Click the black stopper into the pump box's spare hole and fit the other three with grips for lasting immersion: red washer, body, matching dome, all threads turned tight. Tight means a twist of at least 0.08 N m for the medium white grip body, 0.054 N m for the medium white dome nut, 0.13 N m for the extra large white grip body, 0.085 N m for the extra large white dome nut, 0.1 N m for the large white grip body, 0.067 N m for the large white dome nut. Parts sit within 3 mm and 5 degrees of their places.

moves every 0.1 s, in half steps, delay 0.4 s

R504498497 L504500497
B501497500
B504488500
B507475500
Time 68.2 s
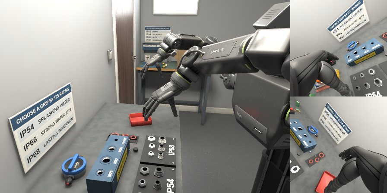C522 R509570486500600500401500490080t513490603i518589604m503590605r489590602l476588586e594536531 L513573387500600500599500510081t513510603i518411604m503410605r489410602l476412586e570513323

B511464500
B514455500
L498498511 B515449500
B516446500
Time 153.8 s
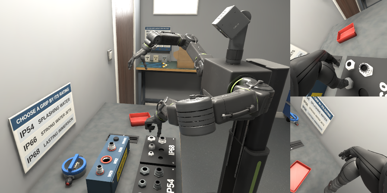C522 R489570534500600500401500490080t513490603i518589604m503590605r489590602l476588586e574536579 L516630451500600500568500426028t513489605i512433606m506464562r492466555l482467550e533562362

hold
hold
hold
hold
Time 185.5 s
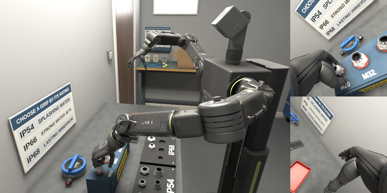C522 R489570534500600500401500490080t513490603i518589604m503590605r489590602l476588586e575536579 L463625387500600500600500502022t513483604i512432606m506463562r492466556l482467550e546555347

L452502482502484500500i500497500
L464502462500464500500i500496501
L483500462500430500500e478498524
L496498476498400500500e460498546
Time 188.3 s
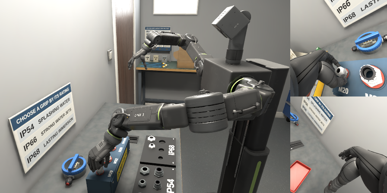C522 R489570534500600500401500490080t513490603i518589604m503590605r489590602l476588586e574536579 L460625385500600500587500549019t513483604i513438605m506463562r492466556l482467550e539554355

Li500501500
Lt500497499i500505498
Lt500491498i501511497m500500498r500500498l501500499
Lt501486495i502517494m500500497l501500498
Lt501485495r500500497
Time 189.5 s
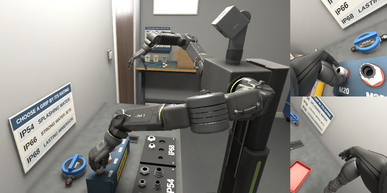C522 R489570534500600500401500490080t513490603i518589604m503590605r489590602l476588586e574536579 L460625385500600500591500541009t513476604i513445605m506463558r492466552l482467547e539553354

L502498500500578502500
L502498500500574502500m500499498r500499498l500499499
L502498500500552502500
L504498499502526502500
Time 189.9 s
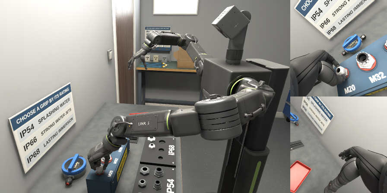C522 R489570534500600500401500490080t513490603i518589604m503590605r489590602l476588586e574536579 L460625384501600500600499491009t513475604i513444605m506463554r492466550l482466544e545554348

hold
hold
Lr499499499l500500499
L504498499500506500500
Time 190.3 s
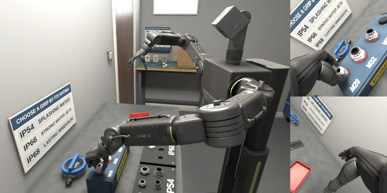C522 R489570534500600500401500490080t513490603i518589604m503590605r489590602l476588586e575536579 L459625384500600500591500459010t513476604i513445605m506462553r492465548l482465543e546557347

L502500500498538498500
L502500500498574498500
L504500499500592500500
L504498499504588501500
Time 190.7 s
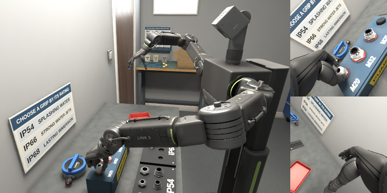C522 R489570534500600500401500490080t513490603i518589604m503590605r489590602l476588586e575536579 L460625384500600500591500458010t513476604i513445605m506462552r491465547l482465543e546558347

L504498501502578502500
L504498501502572502500
L504498501500570502500t500485495
L504498499500570500500
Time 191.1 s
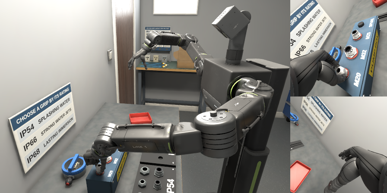C522 R489570534500600500401500490080t513490603i518589604m503590605r489590602l476588586e575536579 L459625384501600499567499425010t513475604i513444605m506462552r491464547l481465543e544564348

L504498499500556500500
hold
hold
hold
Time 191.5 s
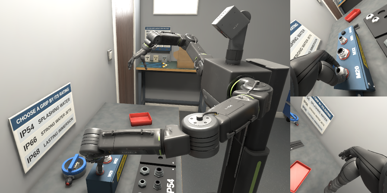C522 R489570534500600500401500490080t513490603i518589604m503590605r489590602l476588586e575536579 L459625384500600500528500404010t513476604i513444605m506462552r491464547l481465543e538570356

hold
L504498499500502500500t502486495i503516495
Lt501493498i501508498
L504498499500504500500t500501500i499500500
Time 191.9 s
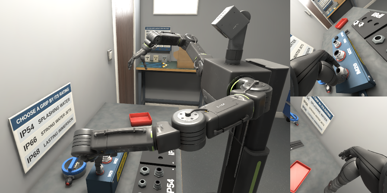C522 R489570534500600500401500490080t513490603i518589604m503590605r489590602l476588586e575536579 L459625384500600500509500400010t512476604i513445605m506462552r491464547l481465542e532572364

L504498499500506500500i499499500e489490518
L504498499500508500500t500501500i500498500e490484520
L504498499500508500500t500502500i500498500e490482522
L504498499500506500500t500503500i500497500e488486521
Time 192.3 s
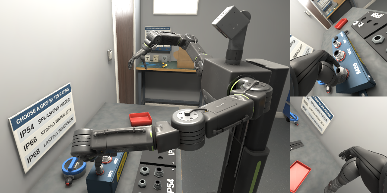C522 R489570534500600500401500490080t513490603i518589604m503590605r489590602l476588586e575536579 L459625385500600500508500400011t512477604i513444605m506462552r491464547l481465542e531572365

L502498500500504502500t500504500i500497500
L502500500500496502500m500501504r500500502l500501503
L502500498498464500500t501503500m500502506r500501503
L504498499500428500500m500502506r500501506l501502505
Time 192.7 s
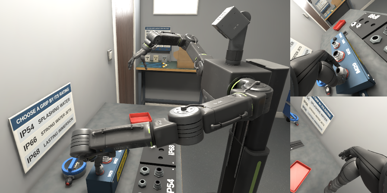C522 R489570534500600500401500490080t513490603i518589604m503590605r489590602l476588586e575536579 L460625384500600500504500400014t512478604i512442605m506462552r491464547l481465542e530570367

Re498496498 L506498497500398500500m499500505l501501502e569450402
L508496499502384502500m499499504
L506498501502380502500r500500502l500500501
L505498505503384504500m500500502
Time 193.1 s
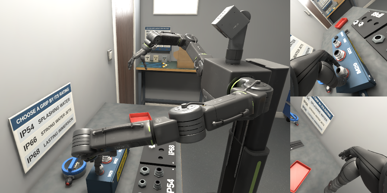C522 R489570534500600500401500490080t513490603i518589604m503590605r489590602l476588586e574536579 L459626384500600499514499401018t512482604i512439605m506464557r491465549l481466545e531568366

L503496504503414504500r500500502
L502494502503452504500l500500501
Ll501500501
Lr500501501l501500501
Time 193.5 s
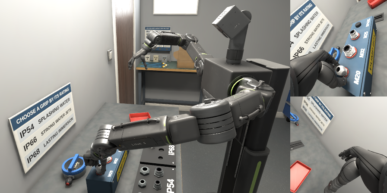C522 R490569533500600500401500490080t513490603i518589604m503590605r489590602l476588586e574536579 L460626384501600499574498433019t513483604i512439605m505463561r491465553l482467547e542557351

Ll501500501
Lt500499500i500501500l500500501
Lt500495500i500505500
hold
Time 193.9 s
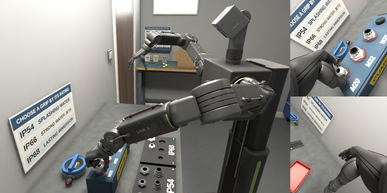C522 R489570534500600500401500490080t513490603i518589604m503590605r489590602l476588586e574536579 L459625385500600500590500457019t513483604i512439605m505464562r491466555l482467549e542546353

Li500505500
Lt500496500i500506500
hold
Lt500499500i500501499
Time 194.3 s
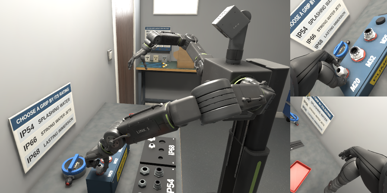C522 R489570534500600500401500490080t513490603i518589604m503590605r489590602l476588586e574536579 L459625384500600500590500457014t513480604i512442605m505464562r491466556l482467550e542546353

Lt500496499i501507498r500500499
Lt501489497i502513496m500500498r500500498l501500498
Lt501484495i503518494m500500497r500500497
hold
L504500501500528500500m500500497r500500498l501500498
L504500499500566498500m500500497r500500498
L504498497502590500500r500500498l500500498
L504498497502590502500t503484496m500500497r500500498l500500498
